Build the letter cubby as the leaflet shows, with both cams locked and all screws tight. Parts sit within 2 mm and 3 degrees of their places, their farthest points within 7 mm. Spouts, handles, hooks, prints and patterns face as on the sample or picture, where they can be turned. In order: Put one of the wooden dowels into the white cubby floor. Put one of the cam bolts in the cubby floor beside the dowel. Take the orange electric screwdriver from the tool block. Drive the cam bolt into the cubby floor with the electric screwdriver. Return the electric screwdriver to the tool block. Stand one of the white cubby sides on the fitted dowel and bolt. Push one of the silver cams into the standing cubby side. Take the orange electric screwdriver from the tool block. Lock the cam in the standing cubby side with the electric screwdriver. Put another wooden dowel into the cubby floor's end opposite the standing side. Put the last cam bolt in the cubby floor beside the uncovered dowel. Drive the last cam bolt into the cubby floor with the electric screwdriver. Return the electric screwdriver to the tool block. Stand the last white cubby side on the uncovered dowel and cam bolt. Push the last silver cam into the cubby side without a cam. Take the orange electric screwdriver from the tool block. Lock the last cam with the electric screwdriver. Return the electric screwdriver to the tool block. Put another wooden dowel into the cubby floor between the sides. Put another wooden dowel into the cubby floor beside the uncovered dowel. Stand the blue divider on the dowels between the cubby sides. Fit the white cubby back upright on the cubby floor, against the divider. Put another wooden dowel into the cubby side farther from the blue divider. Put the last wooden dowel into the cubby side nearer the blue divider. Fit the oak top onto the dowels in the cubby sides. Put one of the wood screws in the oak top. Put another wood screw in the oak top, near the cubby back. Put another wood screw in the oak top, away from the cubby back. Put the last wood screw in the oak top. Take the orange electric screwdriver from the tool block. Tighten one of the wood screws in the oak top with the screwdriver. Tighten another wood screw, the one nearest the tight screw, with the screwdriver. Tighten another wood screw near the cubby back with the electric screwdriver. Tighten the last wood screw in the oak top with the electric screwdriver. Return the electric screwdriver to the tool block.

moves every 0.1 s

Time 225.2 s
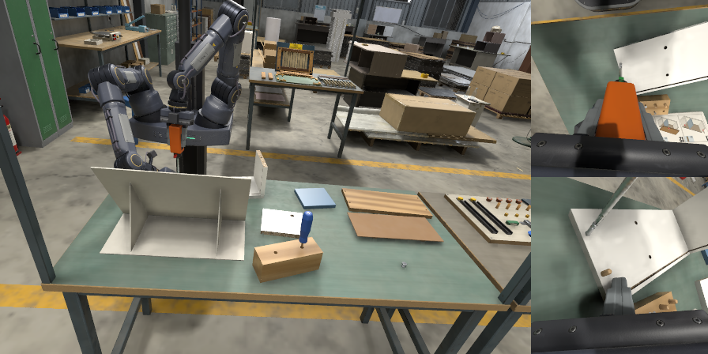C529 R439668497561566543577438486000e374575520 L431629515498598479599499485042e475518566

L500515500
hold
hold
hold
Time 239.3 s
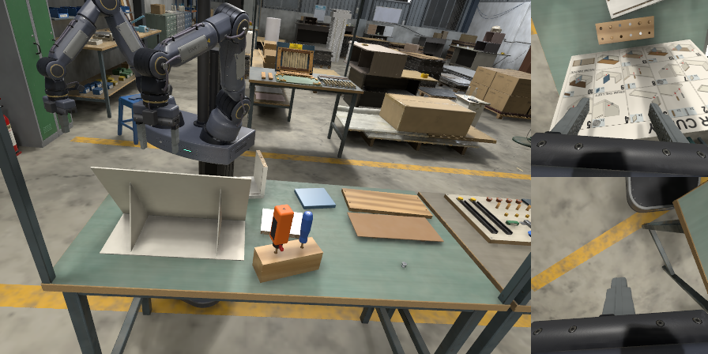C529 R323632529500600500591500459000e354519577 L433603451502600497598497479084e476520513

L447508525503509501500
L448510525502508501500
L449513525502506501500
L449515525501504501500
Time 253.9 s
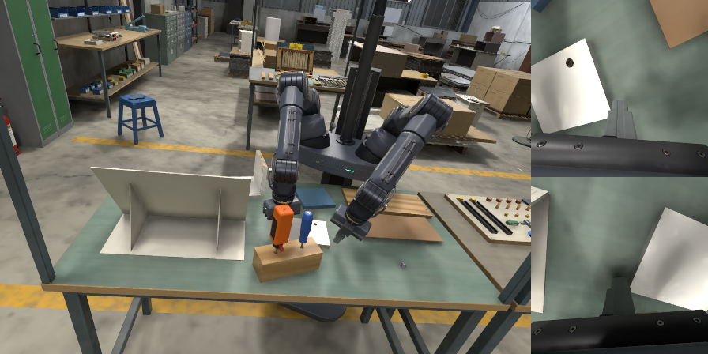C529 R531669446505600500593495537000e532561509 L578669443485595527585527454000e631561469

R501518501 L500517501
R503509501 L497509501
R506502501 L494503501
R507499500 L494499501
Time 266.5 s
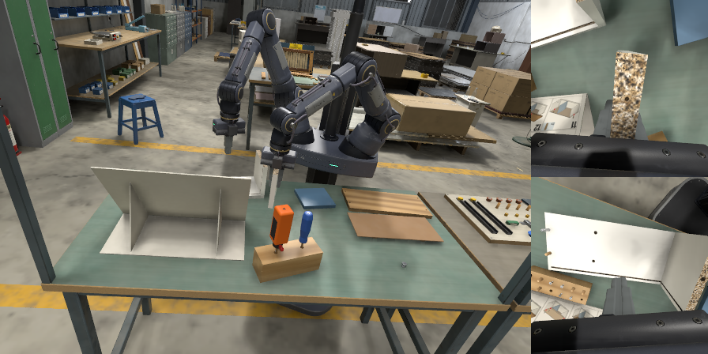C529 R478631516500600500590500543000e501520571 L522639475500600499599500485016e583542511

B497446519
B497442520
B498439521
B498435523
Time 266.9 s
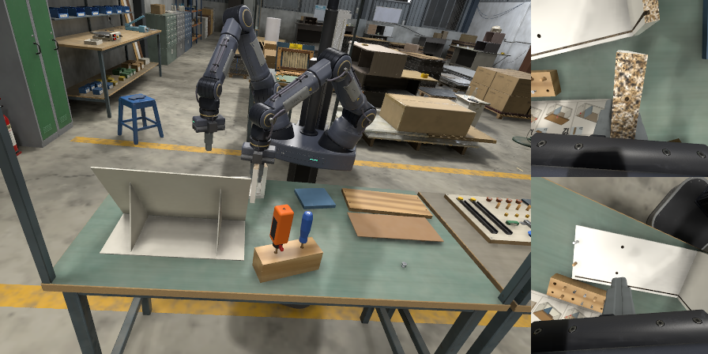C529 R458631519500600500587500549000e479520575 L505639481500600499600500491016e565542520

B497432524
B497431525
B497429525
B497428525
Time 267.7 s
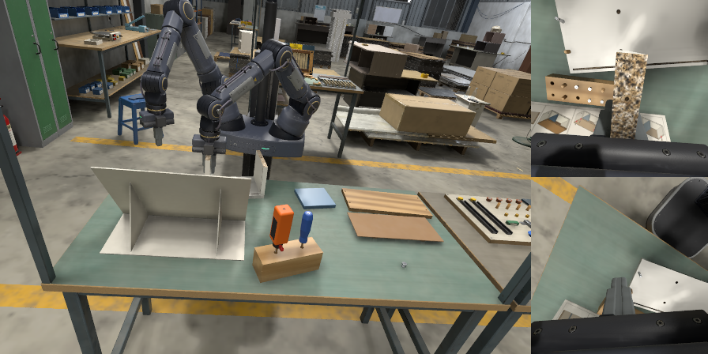C529 R411632519500600500579500562000e423520577 L463639489500600499600500507016e516542536

B497435523
B497437522
B497441520
B497446519
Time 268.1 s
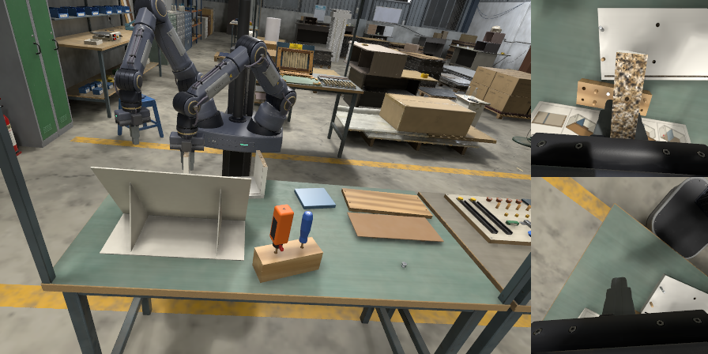C529 R391632517500600500574500567000e399520576 L445639490500600499599500513016e494542541

B498451517
B498456516
B498462514
B498467512
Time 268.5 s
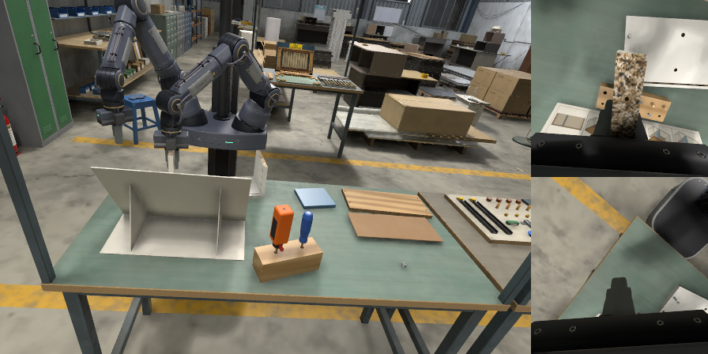C529 R377632515500600500571500570000e381520574 L432639491500600499598500518016e478542544

B499475509
B499482506
B499488504
hold
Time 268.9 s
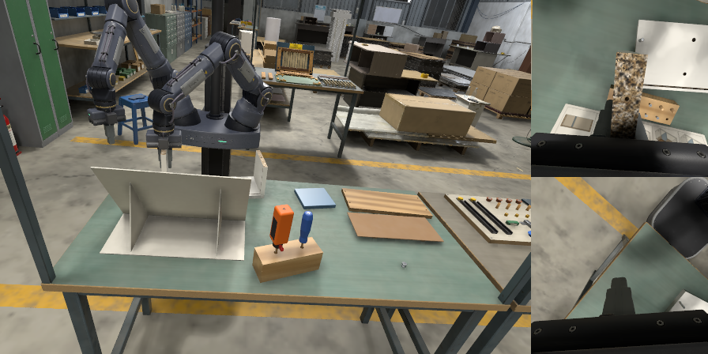C529 R372632514500600500570500571000e373520573 L427639491500600499598500519016e471542545

hold
hold
hold
hold
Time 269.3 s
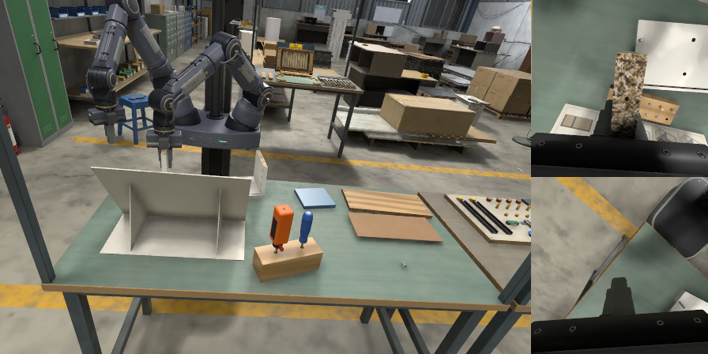C529 R372632514500600500570500571000e373520573 L428639491500600499598500519016e471542545

hold
hold
hold
L499503510
L497509519
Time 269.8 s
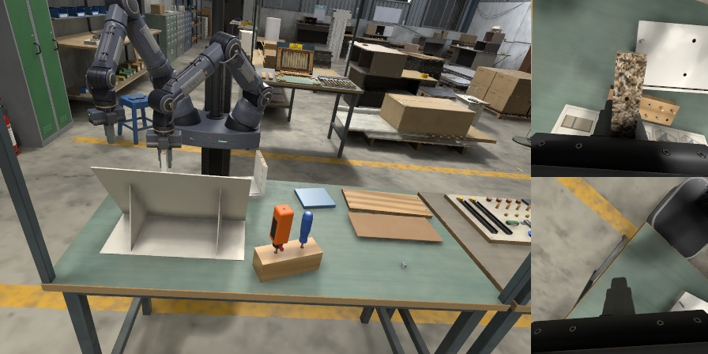C529 R372632514500600500570500571000e373520573 L427639492500600500598500520016e471542546

L495516526500499500500
L496519527
L496517526
L497510520
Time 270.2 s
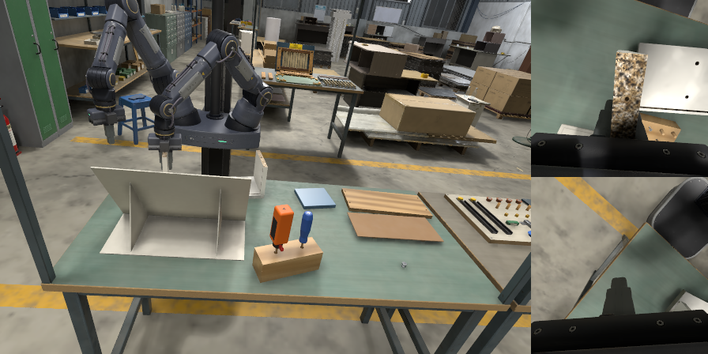C529 R372632514500600500570500571000e373520573 L425647503500600499598500520016e467540549

L499505513
hold
hold
hold
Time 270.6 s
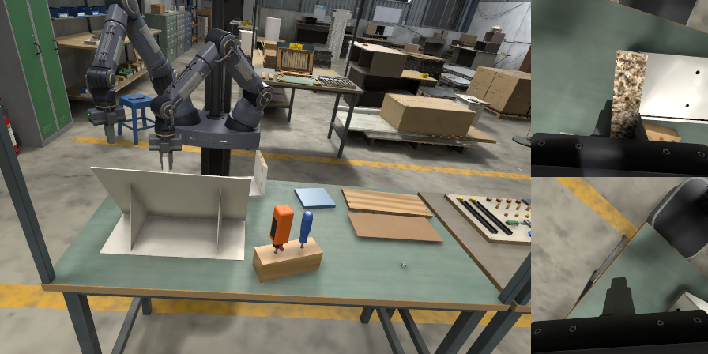C529 R372632514500600500570500571000e373520573 L424649506500600500598500520016e467540550

hold
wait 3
L511499502
L520500504500499500500
L524501505
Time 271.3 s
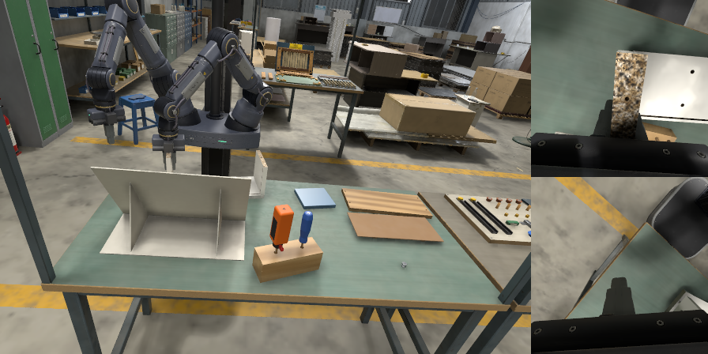C529 R372632514500600500570500571000e373520573 L428649506500600500598500521016e469538550

L521503505
L513505503
L506507502
L502509501
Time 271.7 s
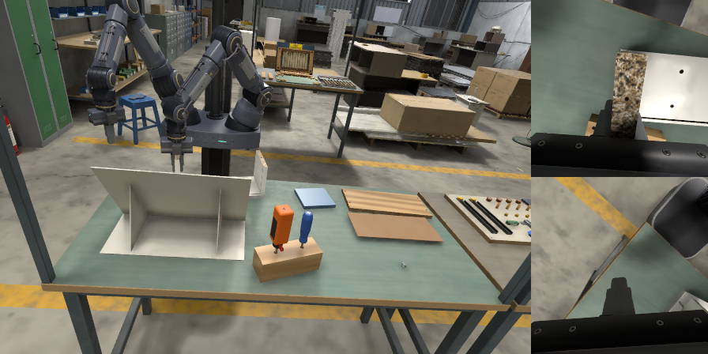C529 R372632514500600500570500571000e373520573 L434652508500600500598500521016e471537549

L501508501
L501507501
L501507501
hold
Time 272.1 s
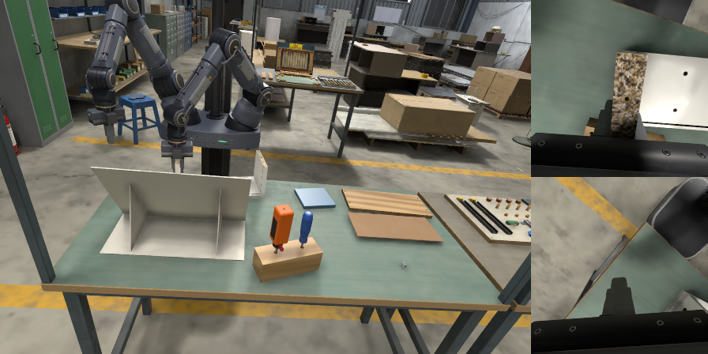C529 R372632514500600500570500571000e373520573 L434655508500600500598500521016e470539548

L501501501
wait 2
L501506501
L501511501
L501515501
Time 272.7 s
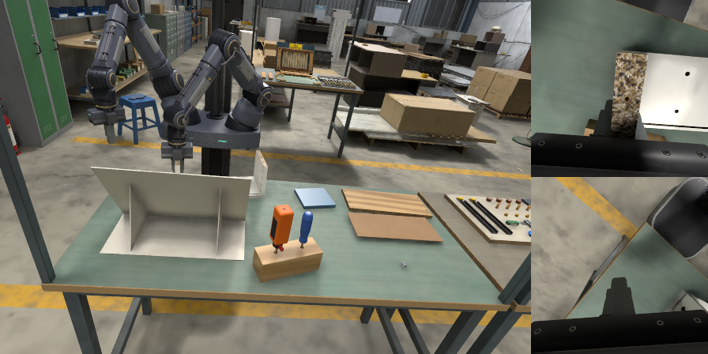C529 R372631514500600500570500571000e373520573 L434657508500600499598500521016e469540547

L501517501
L501520501
L501522501
L501520501
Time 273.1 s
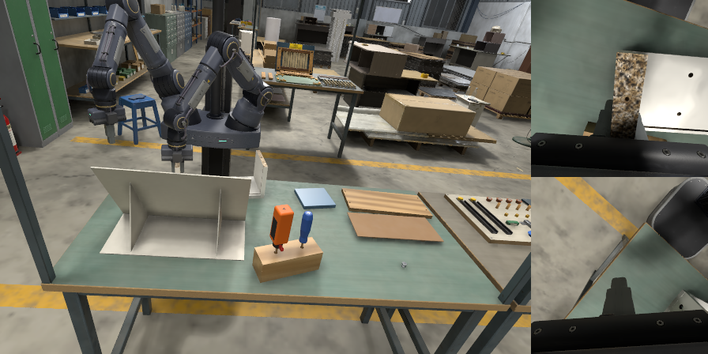C529 R372631515500600500570500571000e373520573 L434659508500600499598500521016e468542546

L501520501
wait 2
L501515501
L501510501
L501504501
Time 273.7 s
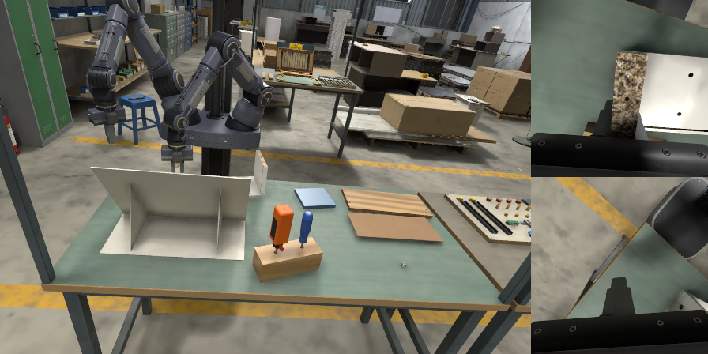C529 R372632514500600500570500571000e373521573 L434659508500600499598500521016e469542547

L501500501501500500524
L501499501
hold
L501499502500500500500
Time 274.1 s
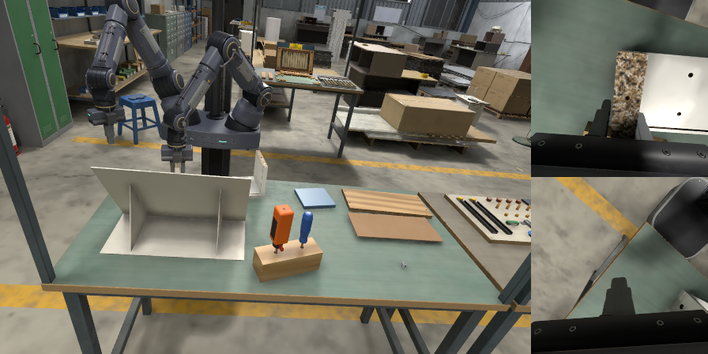C529 R372632514500600500570500571000e373520573 L434659508500600499598500521031e469542547

hold
hold
L501497501
L501484500
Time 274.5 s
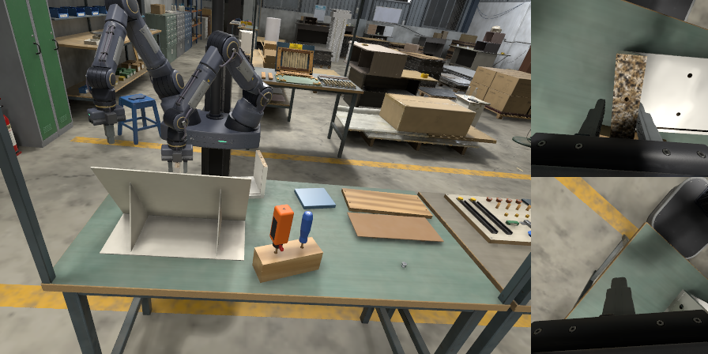C529 R372631514500600500570500571000e373520573 L434658508500600499598500521040e469541547

L501469501
L501460501
L502456501
L507456501
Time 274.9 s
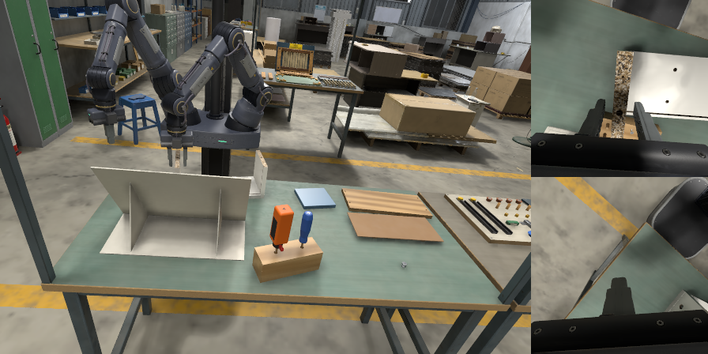C529 R372631514500600500570500571000e373520573 L434643508500600499598500521040e474533553

R503499499499499500526 L515458502
R512499492497493502500 L534471503
R523499484495486504500 L551483503
R532499477493479506500 L561492504
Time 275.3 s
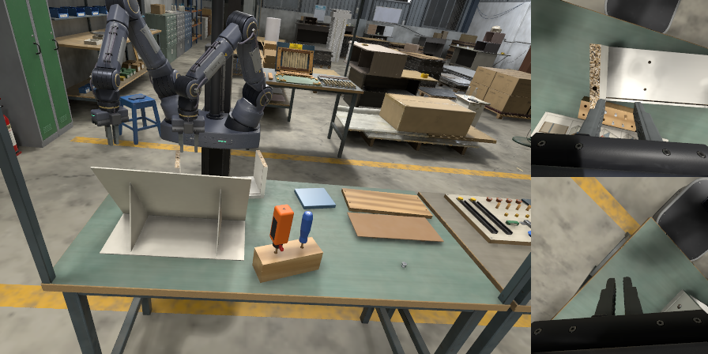C529 R378631509497600494559506581025e376520570 L451629509500600499598500521040e491522560

R537498473492476508500 L561497505
R539497471493475509500 L561499505
R539496470493475510500 L561500505
R539496470493475511500 L561501505
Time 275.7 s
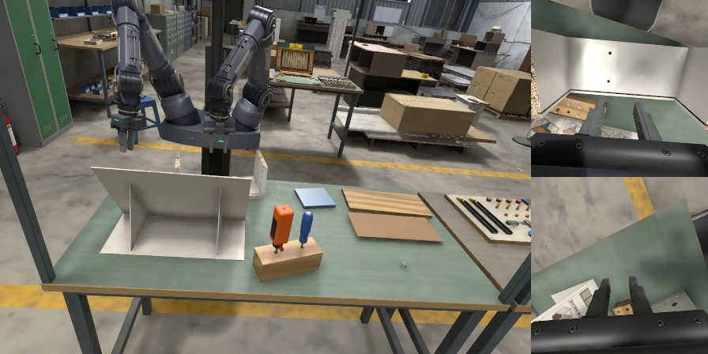C529 R393631498489598482527520594026e382521565 L474629511500600499598500521040e503519564

R538496471494476511500 L560502505
R539496471494476512500 L561502504
R538496472495476513500 L560502504
R539495471495476514500 L561502505
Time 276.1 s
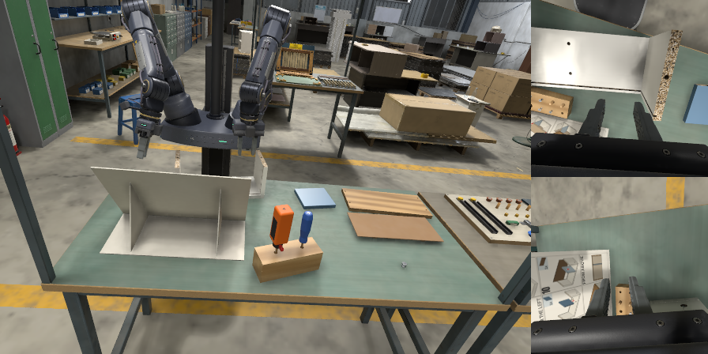C529 R410629485481593469487529595026e393523556 L500630513500600499598500521040e516517569

R539495471496476515500 L561502505
R538496472496477515500 L560502505501500500500
R538496471497478516500 L558502505
R538495471497479517500 L550501504
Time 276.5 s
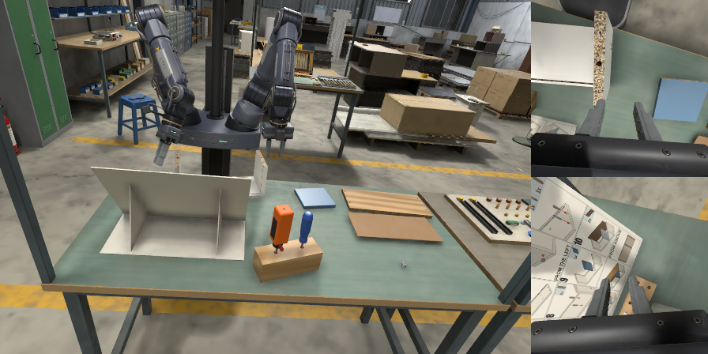C529 R430627471472584454445525579026e411530547 L530631516499600500598501521040e528518573

R538495472498479518500 L537500503
R537496471498479519500 L521500502
R537496471499480519500
R531497476499484516500 L499499501
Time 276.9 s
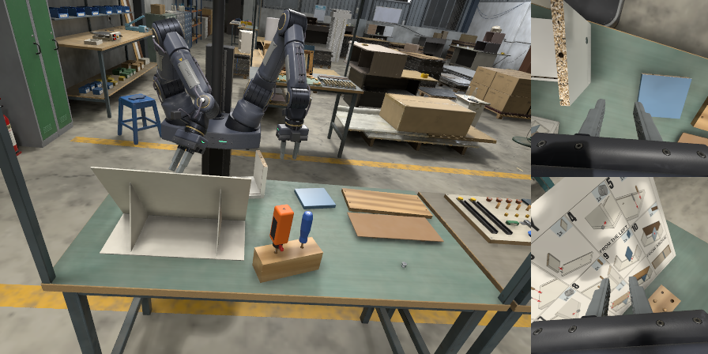C529 R445626460466576444421509561026e423537542 L538632516500600500598500521040e530519573

R524497483499488513500
R513498491499493507500
hold
hold
